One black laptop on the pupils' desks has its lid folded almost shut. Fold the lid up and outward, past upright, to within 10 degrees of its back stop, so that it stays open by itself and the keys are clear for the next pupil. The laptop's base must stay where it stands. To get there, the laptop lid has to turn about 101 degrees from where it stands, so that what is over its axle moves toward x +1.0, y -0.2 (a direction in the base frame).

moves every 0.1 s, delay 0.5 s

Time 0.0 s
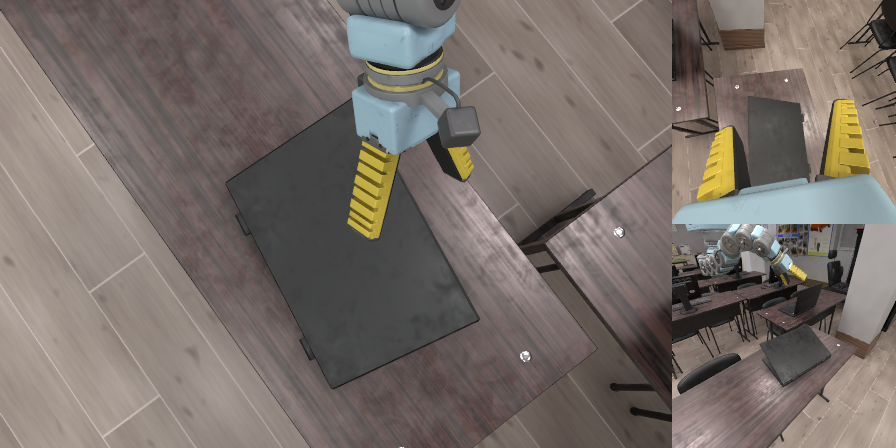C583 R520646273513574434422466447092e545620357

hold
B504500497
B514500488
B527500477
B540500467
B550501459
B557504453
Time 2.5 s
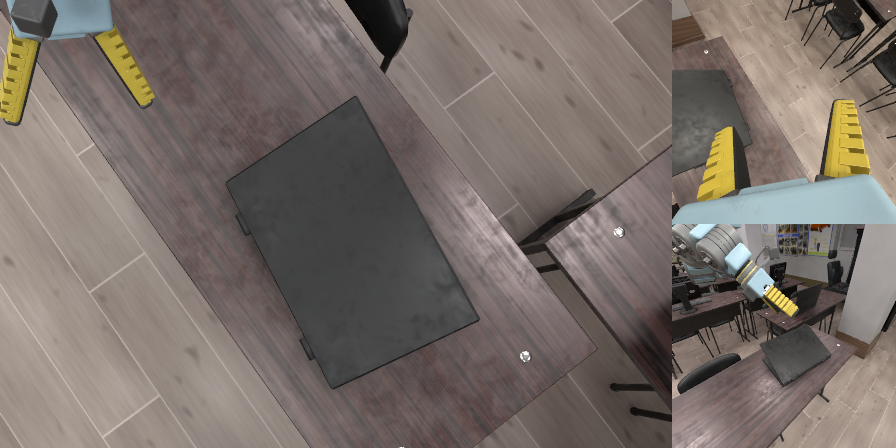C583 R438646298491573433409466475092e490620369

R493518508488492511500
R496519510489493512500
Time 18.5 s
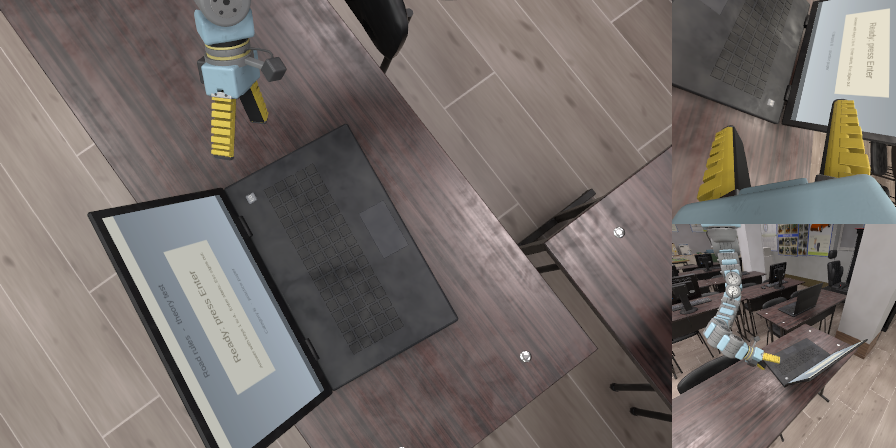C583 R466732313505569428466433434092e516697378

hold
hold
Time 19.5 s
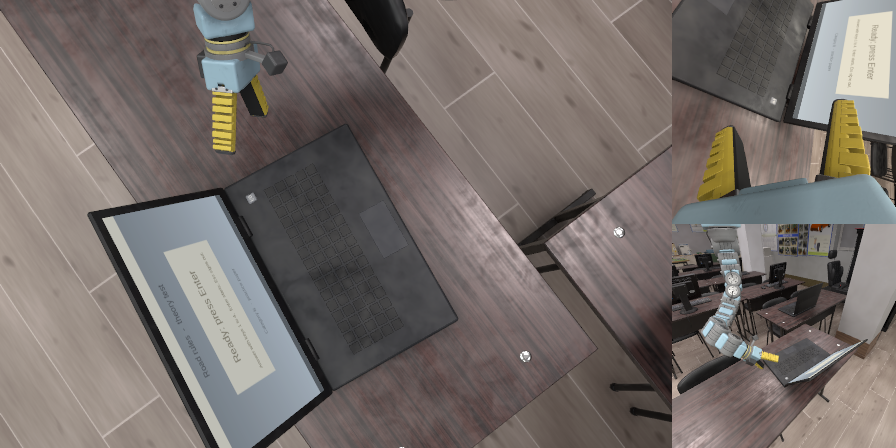C583 R466731315505570429468434432092e516696379

done
